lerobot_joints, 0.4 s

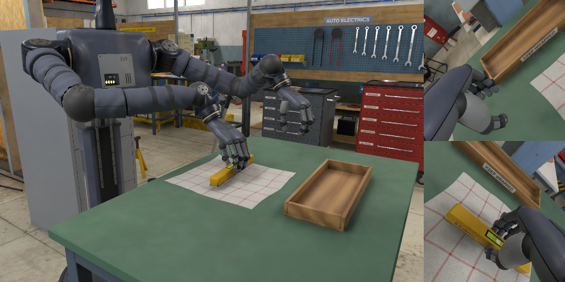R joints 71 1 -82 78 -141 73 -119, 577 128 900, 0 0 -100, 95 32 0, 24, tips 16 36 123, 21 75 126, 5 74 125, -13 74 122, -28 79 110. L joints 49 50 -34 96 44 -82 35, 616 353 974, 0 0 -100, -99 -16 0, 41, tips 15 -19 125, 21 -74 125, 4 -75 125, -12 -76 122, -28 -77 110. Torso joints 691. Base. Camera 1229 -480 1227, -74 61 -28, 63 77 0
{"right_j1.pos": 71.3, "right_j2.pos": 1.4, "right_j3.pos": -82.5, "right_j4.pos": 78.1, "right_j5.pos": -141.4, "right_j6.pos": 73.1, "right_j7.pos": -119.4, "right_grip.pos": 25, "right_thumb_x.pos": 16.3, "right_thumb_y.pos": 35.6, "right_thumb_z.pos": 122.7, "right_index_x.pos": 20.6, "right_index_y.pos": 74.6, "right_index_z.pos": 125.7, "right_middle_x.pos": 4.5, "right_middle_y.pos": 74.5, "right_middle_z.pos": 125.4, "right_ring_x.pos": -12.8, "right_ring_y.pos": 74.0, "right_ring_z.pos": 121.8, "right_little_x.pos": -27.6, "right_little_y.pos": 79.3, "right_little_z.pos": 109.6, "left_j1.pos": 48.8, "left_j2.pos": 50.3, "left_j3.pos": -34.2, "left_j4.pos": 96.0, "left_j5.pos": 43.9, "left_j6.pos": -82.1, "left_j7.pos": 34.7, "left_grip.pos": 42, "left_thumb_x.pos": 15.2, "left_thumb_y.pos": -19.2, "left_thumb_z.pos": 124.6, "left_index_x.pos": 20.9, "left_index_y.pos": -74.3, "left_index_z.pos": 125.5, "left_middle_x.pos": 4.3, "left_middle_y.pos": -75.2, "left_middle_z.pos": 125.1, "left_ring_x.pos": -12.2, "left_ring_y.pos": -75.6, "left_ring_z.pos": 121.6, "left_little_x.pos": -27.6, "left_little_y.pos": -77.3, "left_little_z.pos": 109.6, "t1.pos": 691.2, "forward.pos": 0.0, "left.pos": 0.0, "turn_left.pos": 0.0}

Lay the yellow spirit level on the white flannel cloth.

{"right_j1.pos": 69.9, "right_j2.pos": 1.1, "right_j3.pos": -83.8, "right_j4.pos": 77.8, "right_j5.pos": -143.1, "right_j6.pos": 72.0, "right_j7.pos": -118.2, "right_grip.pos": 11, "right_thumb_x.pos": 16.3, "right_thumb_y.pos": 37.1, "right_thumb_z.pos": 122.2, "right_index_x.pos": 20.6, "right_index_y.pos": 73.7, "right_index_z.pos": 125.7, "right_middle_x.pos": 4.5, "right_middle_y.pos": 74.0, "right_middle_z.pos": 125.4, "right_ring_x.pos": -12.8, "right_ring_y.pos": 74.0, "right_ring_z.pos": 121.8, "right_little_x.pos": -27.6, "right_little_y.pos": 79.5, "right_little_z.pos": 109.6, "left_j1.pos": 48.8, "left_j2.pos": 50.3, "left_j3.pos": -34.2, "left_j4.pos": 96.0, "left_j5.pos": 44.0, "left_j6.pos": -82.1, "left_j7.pos": 34.7, "left_grip.pos": 43, "left_thumb_x.pos": 15.3, "left_thumb_y.pos": -18.8, "left_thumb_z.pos": 124.7, "left_index_x.pos": 20.8, "left_index_y.pos": -74.5, "left_index_z.pos": 125.5, "left_middle_x.pos": 3.8, "left_middle_y.pos": -75.2, "left_middle_z.pos": 125.1, "left_ring_x.pos": -12.2, "left_ring_y.pos": -75.6, "left_ring_z.pos": 121.5, "left_little_x.pos": -27.6, "left_little_y.pos": -77.7, "left_little_z.pos": 109.6, "t1.pos": 691.3, "forward.pos": -0.1, "left.pos": 0.0, "turn_left.pos": 0.0}
